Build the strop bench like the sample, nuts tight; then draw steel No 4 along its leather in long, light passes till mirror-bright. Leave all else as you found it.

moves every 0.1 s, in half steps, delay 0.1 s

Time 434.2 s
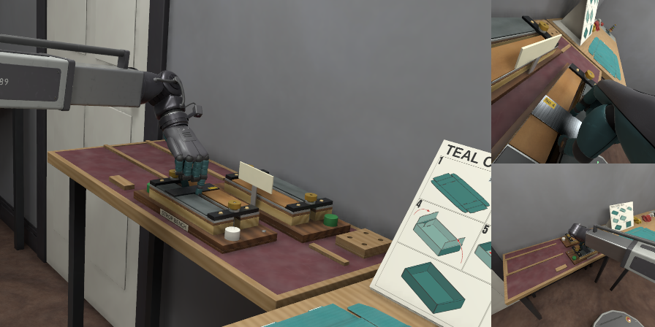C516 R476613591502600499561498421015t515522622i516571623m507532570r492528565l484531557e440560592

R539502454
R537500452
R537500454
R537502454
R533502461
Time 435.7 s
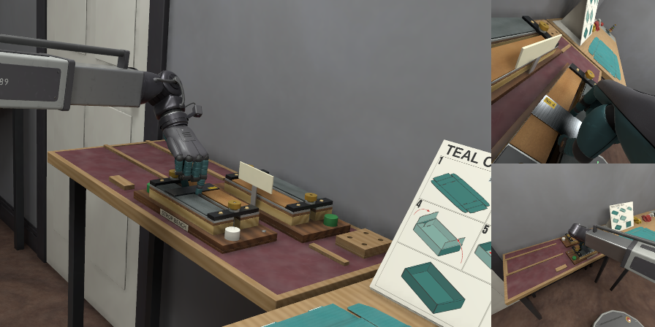C516 R475613593502600498561498421015t515522622i516571623m507532570r492528565l484531557e439560594

R536502456
R539502452
R537500452
R537500454
R537502454
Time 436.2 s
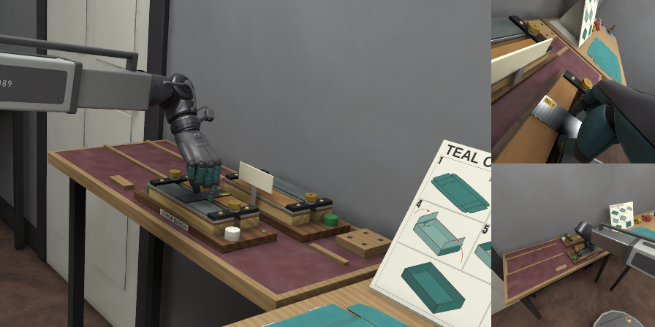C516 R483613582501600499561498421015t515522622i516571623m507532570r492528565l484531557e446560584

R531502460
R509500490
R484500523
R469502542
R466502543
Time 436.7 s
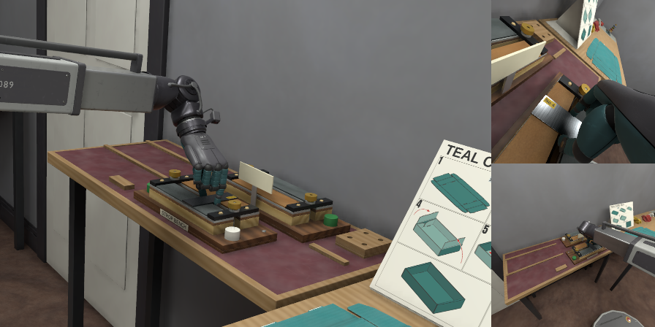C516 R482613583502600499561498421015t515522622i516572623m507532570r492528565l484531557e445560584

R469502542
R469502542
R468502543
R474502537
R496502507
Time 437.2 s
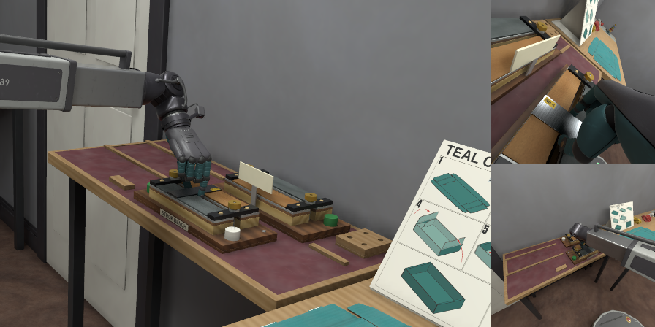C516 R475613593502600498561498421015t515522622i516572623m507532570r492528565l484531557e438560594

R521502474
R534502455
R537502452
R539500454
R539500454
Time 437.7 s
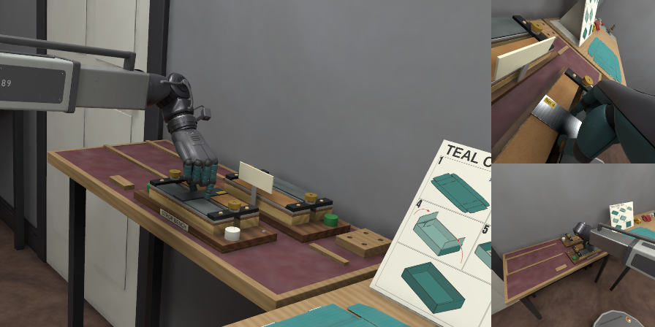C516 R481613584501600499561498421015t515522622i516571623m507532570r492528565l484531557e444560586

R537502452
R531502458
R508500492
R483500525
R469502542
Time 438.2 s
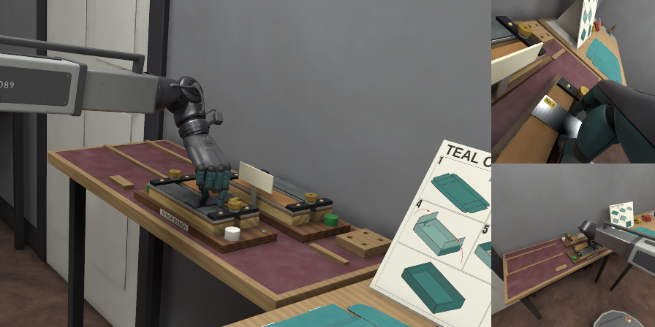C516 R485613579501600499561498421015t515522622i516572623m507532570r492528565l484531557e447560582

R466502543
R469502542
R469502542
R468502543
R472502536
